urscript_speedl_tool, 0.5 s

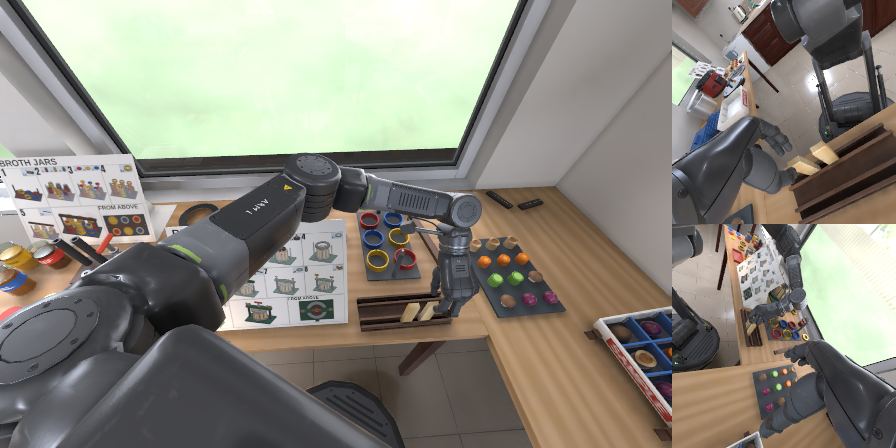R 560 299 144, 0 100 0, -80 0 60, 96, tips 15 -12 123, 21 106 124, 4 106 125, -13 107 122, -28 104 102. L 238 544 245, 0 100 0, -8 0 100, 24, tips 15 -27 125, 24 -66 126, 7 -66 125, -10 -40 66, -21 -39 60. Base. Head 27 48. Camera 683, 0 75 67, 100 0 0

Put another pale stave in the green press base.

speedl(in_tool([0.000, 0.000, 0.000, 0.00, 0.00, 0.00]), a=5) # right
rq_move(0) # right
set_thumb([0.000, 0.000, 0.000]) # right
set_index([0.000, 0.000, 0.000]) # right
set_middle([0.000, 0.000, 0.000]) # right
set_ring([0.000, 0.000, 0.000]) # right
set_little([0.000, 0.000, 0.000]) # right
speedl(in_tool([-0.001, -0.001, 0.052, 0.00, 0.00, 0.00]), a=5) # left
rq_move(206) # left
set_thumb([0.000, -0.008, 0.000]) # left
set_index([0.000, 0.011, 0.000]) # left
set_middle([0.000, 0.006, 0.000]) # left
set_ring([0.000, 0.000, 0.000]) # left
set_little([0.000, 0.000, 0.000]) # left
set_base([0.000, 0.000, 0.000])
set_head([0.00, 0.00])
